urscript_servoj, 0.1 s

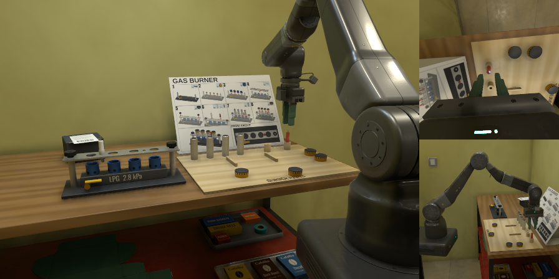R joints -5 51 59 0 70 81, 688 -9 112, 0 0 -100, -97 -25 0, 26. Torso joints 435. Base. Camera -409 337 325, 97 -6 -24, -6 -100 -1
servoj([-0.0906, 0.8857, 1.0330, -0.0010, 1.2225, 1.4090])
rq_move(195)
set_torso([0.435])
set_base([0.000, 0.000, 0.0000])

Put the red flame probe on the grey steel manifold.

servoj([-0.0904, 0.8908, 1.0366, -0.0009, 1.2139, 1.4086])
set_base([0.000, 0.000, -0.0002])
